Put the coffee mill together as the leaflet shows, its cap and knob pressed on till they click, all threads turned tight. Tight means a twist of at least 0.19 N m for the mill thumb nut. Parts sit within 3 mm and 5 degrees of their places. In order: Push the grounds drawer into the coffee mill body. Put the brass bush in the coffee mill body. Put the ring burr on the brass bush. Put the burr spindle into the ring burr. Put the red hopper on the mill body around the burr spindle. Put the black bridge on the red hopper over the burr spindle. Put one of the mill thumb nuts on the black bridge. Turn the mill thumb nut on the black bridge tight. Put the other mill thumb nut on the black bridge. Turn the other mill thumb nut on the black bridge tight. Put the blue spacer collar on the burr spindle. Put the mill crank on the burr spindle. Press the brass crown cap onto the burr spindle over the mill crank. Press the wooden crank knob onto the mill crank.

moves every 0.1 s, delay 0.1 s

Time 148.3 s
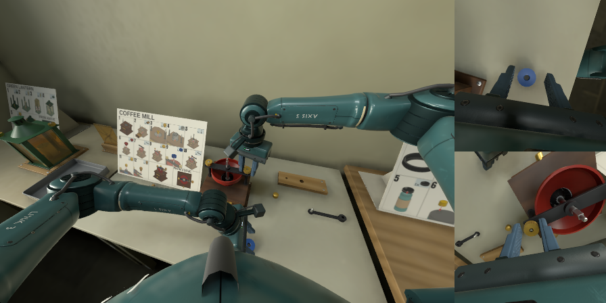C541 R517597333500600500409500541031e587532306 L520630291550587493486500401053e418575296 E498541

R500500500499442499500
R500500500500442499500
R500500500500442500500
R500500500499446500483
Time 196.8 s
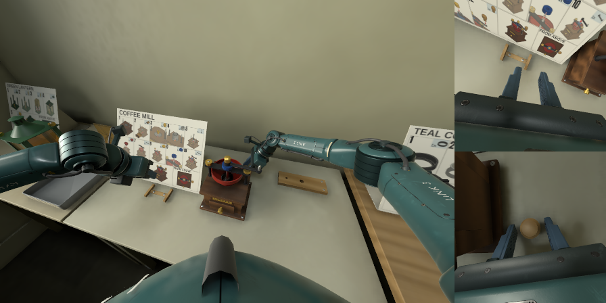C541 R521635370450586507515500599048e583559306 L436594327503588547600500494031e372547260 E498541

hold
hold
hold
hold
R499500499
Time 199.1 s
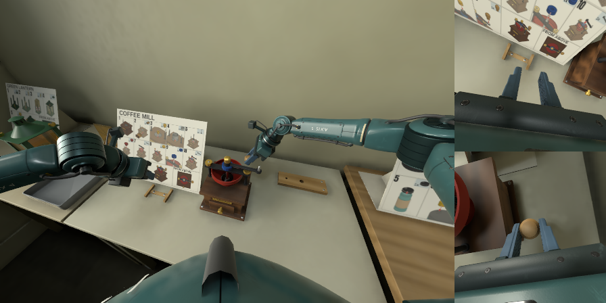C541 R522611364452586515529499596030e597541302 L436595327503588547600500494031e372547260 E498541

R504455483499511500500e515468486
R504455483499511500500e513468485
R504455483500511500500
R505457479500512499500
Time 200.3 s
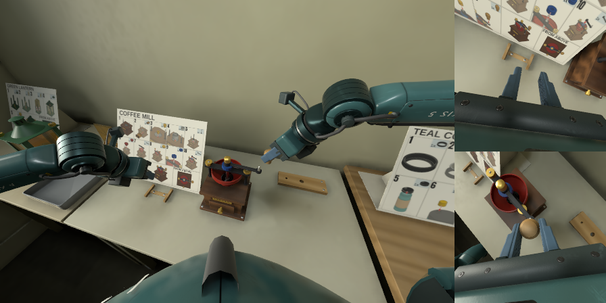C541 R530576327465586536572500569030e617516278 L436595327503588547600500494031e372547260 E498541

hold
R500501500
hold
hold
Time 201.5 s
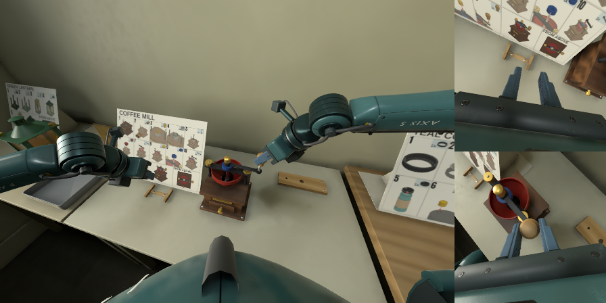C541 R526580332462584537572502570030e614517283 L436595327503588547600500494031e372547260 E498541

R499507500
R500507500
R500509499
R500511500e499501502
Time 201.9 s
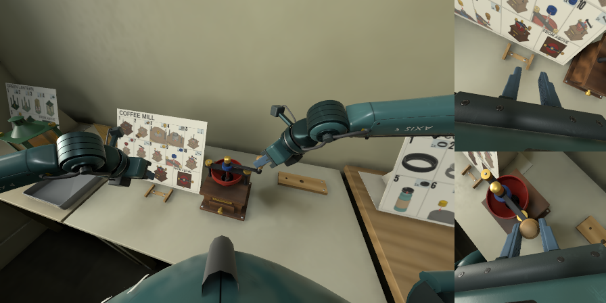C541 R526584332462584537572502570030e614518284 L436595327503588547600500494031e372547260 E498541

R500510500500500502500
R500507500500500503500
R501505499501500504500
R501504499502500505500
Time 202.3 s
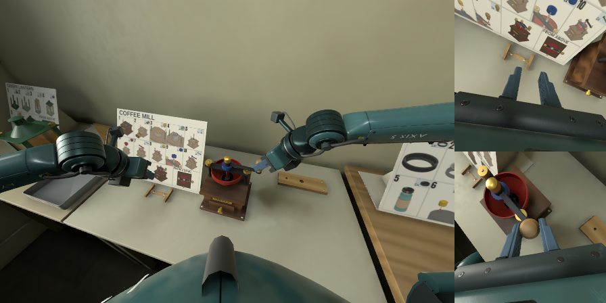C541 R526587332459583537572504570030e615520284 L436595327503588547600500494031e372547260 E498541

R500505500501500504500
R500508500500500502500
R500510500499500501500
R499512500
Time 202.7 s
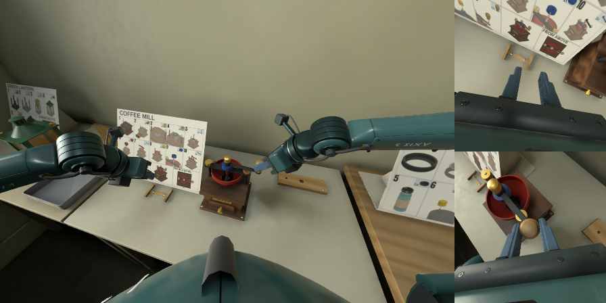C541 R526588333454580540571506570030e617523282 L436595327503588547600500494031e372547260 E498541

R499512500
hold
R500510499498500499500
hold
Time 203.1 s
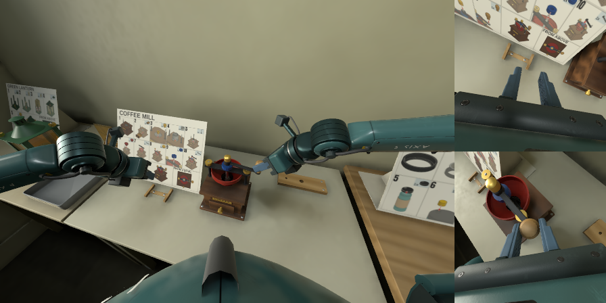C541 R526588333453579540571507570030e618524282 L436595327503588547600500494031e372547260 E498541

hold
hold
R499505500497500495500
R499499500496500491500
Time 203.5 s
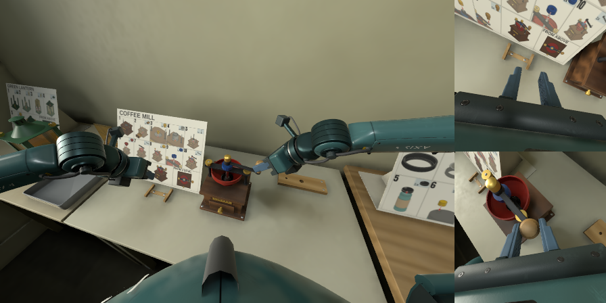C541 R526588333455580540572506570030e617523283 L436595327503588547600500494031e371547260 E498541

R499495500496500490500
R500492500498500492500
R500493500499500495500
hold
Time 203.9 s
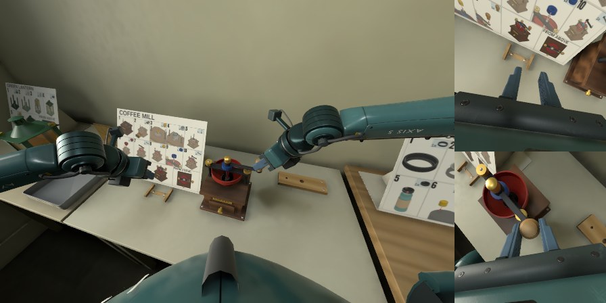C541 R526586332464586536572501569030e613519285 L436595327503588547600500494031e372547260 E498541

hold
hold
R501503500501500503500e503501497
R501506500501500505500
R501504500
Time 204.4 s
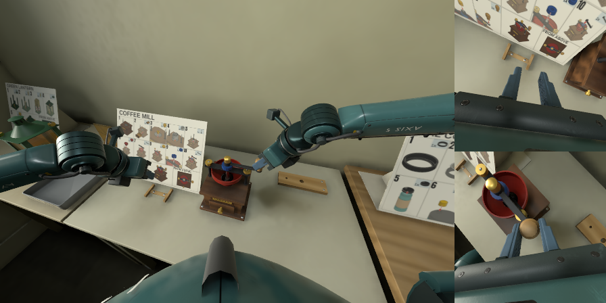C541 R526587333463585537572502569030e613519285 L436595327503588547600500494031e372547260 E498541

R501502500500500501511
hold
hold
hold
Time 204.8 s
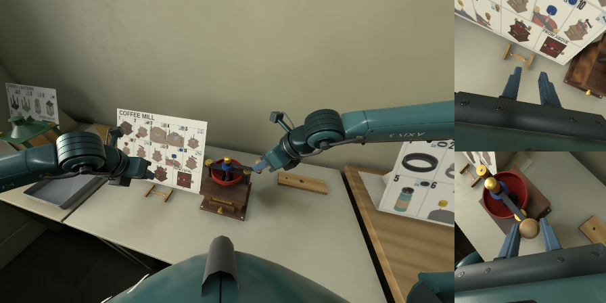C541 R526587333461584537572503569041e614519284 L436595327503588547600500494031e372547260 E498541

R499498500
R499490500
R501481500
R506476500500502499500
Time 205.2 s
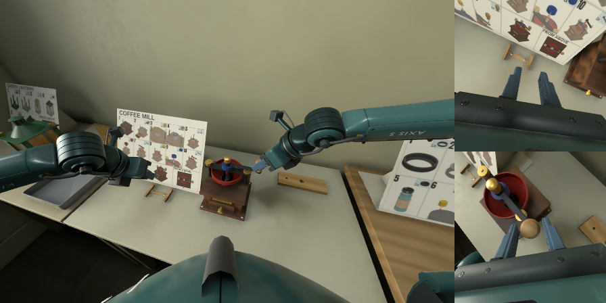C541 R526586332461584537572503569041e614519284 L436595327503588547600500494031e372547260 E498541

R512476500500506499500
R527488500499514499500
R540504499499521498500e517504479
R545519499499524498500e516509481
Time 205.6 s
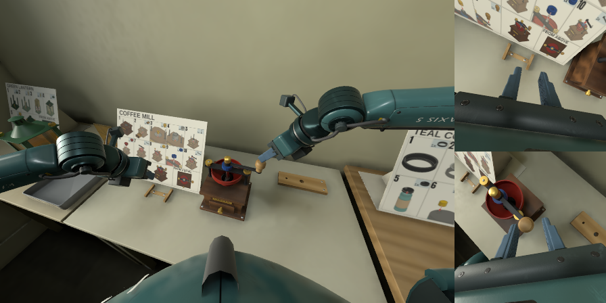C541 R535577332468585542582502558041e620517276 L436595327503588547600500494031e372547260 E498541

R542528499498524498500e514518487
R539531499498523498500e511523491
R535528499498521498500e508519493
R527521499498516498500
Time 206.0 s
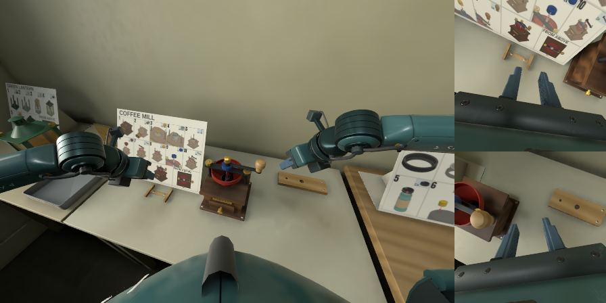C541 R553589332487587547597501525041e625526271 L436595327503588547600500494031e372547260 E498541

R518514499499510499500
R509507499500505500500
R503503499500502500500
hold
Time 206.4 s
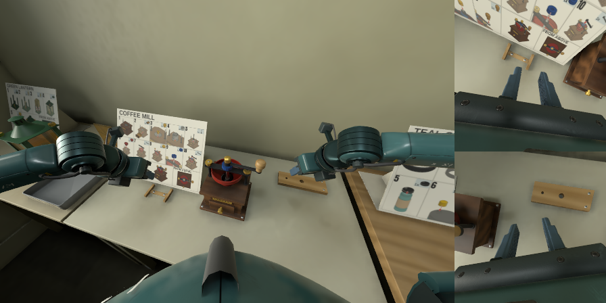C541 R560595331494588547599500512041e626528269 L436595327503588547600500494031e372547260 E498541

hold
hold
hold
hold
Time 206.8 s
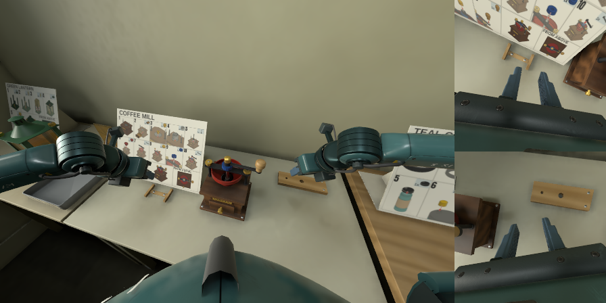C541 R560595331494588547599500511041e626528269 L436595327503588547600500494031e372547260 E498541

hold
hold
hold
hold
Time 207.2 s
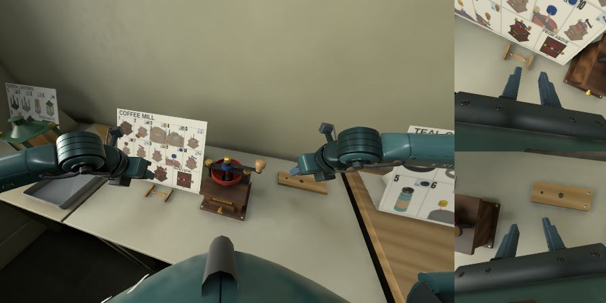C541 R560595331494588547599500512041e626528269 L436595327503588547600500494031e372547260 E498541

hold
hold
hold
hold
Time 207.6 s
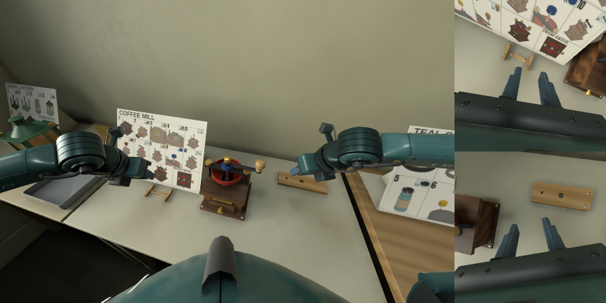C541 R560595331494588547599500512041e626528269 L436595327503588547600500494031e372547260 E498541

done
